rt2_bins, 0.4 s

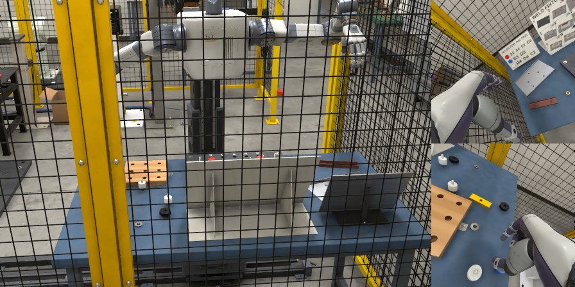R 256 -558 83, 7 18 -98, 93 -36 0, 22, tips 15 21 124, 15 72 126, 7 44 74, -10 40 66, -22 39 60. L 424 446 428, 0 0 -100, -99 13 0, 96, tips 15 12 123, 21 -106 124, 4 -106 125, -13 -107 122, -28 -104 102. Base. Camera 2035 -586 910, -87 26 -42, 29 96 0

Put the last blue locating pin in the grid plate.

0 111 115 127 128 129 126 198 128 128 128 128 128 128 128 128 128 128 128 128 128 128 128 128 128 128 128 128 128 0 128 128 128 128 128 128 128 128 128 128 128 128 128 128 128 128 128 128
